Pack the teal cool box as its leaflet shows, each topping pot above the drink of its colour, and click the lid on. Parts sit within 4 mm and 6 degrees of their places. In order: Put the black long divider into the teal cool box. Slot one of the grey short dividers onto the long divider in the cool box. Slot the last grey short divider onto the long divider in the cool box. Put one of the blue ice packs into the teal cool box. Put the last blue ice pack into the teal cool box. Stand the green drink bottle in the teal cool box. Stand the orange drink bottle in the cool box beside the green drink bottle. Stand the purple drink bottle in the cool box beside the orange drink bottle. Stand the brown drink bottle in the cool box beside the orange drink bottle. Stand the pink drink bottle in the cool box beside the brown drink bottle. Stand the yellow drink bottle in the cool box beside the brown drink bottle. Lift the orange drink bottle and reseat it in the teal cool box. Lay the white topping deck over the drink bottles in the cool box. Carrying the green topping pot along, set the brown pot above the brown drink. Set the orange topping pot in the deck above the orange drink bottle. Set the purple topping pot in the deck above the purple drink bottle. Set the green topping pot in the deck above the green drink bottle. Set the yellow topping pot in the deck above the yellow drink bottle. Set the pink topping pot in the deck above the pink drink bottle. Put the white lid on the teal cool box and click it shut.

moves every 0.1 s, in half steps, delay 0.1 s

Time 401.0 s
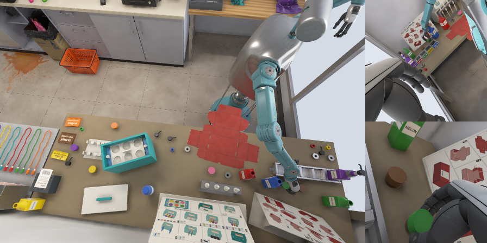C568 R663788257500600500547500412040t515519624i521573625m504574625e605698316 L735689476499600500520500598057t515490624i521418625m504417625e735698537

R514422530500464500500 L563554523501466498500e475544510
R520440548502462501500 L542570514501466498500e469558509
R529452562502462501500 L523582507501468498500e454562515
R536462574500462500500 L509576505501472498500e448552519
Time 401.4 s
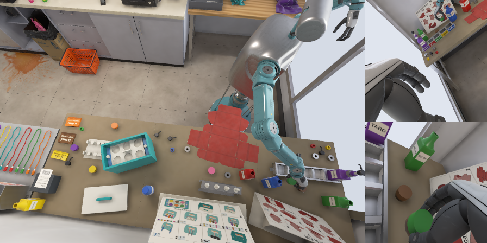C568 R666771264500600500570500428040t515518625i521573625m504574626e596689316 L749702480499600500495500600057t515490624i521418625m504417625e729708540

R539474587500460500500 L502560501501480498500e455534518
R543482593501460498500 L500536500500488500500e470518512
R544486594503462499500
R544484594502462501500 L500502500
